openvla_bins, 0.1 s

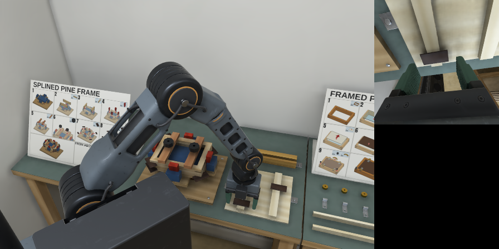R 172 236 1045, 4 79 61, 95 16 -27, 70. Base. Camera 882, -4 -79 -61

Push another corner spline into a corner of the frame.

128 128 129 128 128 128 190 128 128 128
